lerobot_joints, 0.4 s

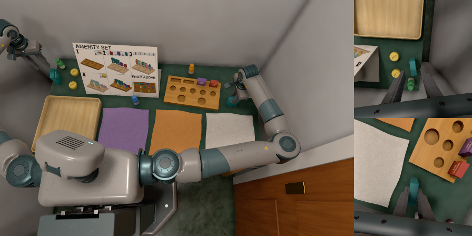R joints 85 87 -89 104 -91 86 -79, 460 -600 77, 0 0 -100, 99 11 0, 21. L joints 93 55 -84 91 -88 99 -137, 634 400 178, 0 0 -100, -11 99 0, 44. Torso joints 632. Base. Camera -30 -275 1161, 34 -1 -94, -3 -100 0
{"right_j1.pos": 84.7, "right_j2.pos": 87.0, "right_j3.pos": -89.0, "right_j4.pos": 103.9, "right_j5.pos": -91.4, "right_j6.pos": 85.7, "right_j7.pos": -79.2, "right_grip.pos": 16, "left_j1.pos": 93.2, "left_j2.pos": 54.9, "left_j3.pos": -83.6, "left_j4.pos": 90.9, "left_j5.pos": -88.0, "left_j6.pos": 98.6, "left_j7.pos": -137.2, "left_grip.pos": 34, "t1.pos": 631.5, "forward.pos": 0.0, "left.pos": 0.0, "turn_left.pos": 0.0}

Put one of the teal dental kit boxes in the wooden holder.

{"right_j1.pos": 85.6, "right_j2.pos": 87.2, "right_j3.pos": -88.0, "right_j4.pos": 104.1, "right_j5.pos": -90.9, "right_j6.pos": 87.3, "right_j7.pos": -79.1, "right_grip.pos": 15, "left_j1.pos": 92.8, "left_j2.pos": 54.9, "left_j3.pos": -83.7, "left_j4.pos": 90.8, "left_j5.pos": -88.3, "left_j6.pos": 98.1, "left_j7.pos": -137.3, "left_grip.pos": 34, "t1.pos": 631.6, "forward.pos": 0.0, "left.pos": 0.0, "turn_left.pos": 0.0}
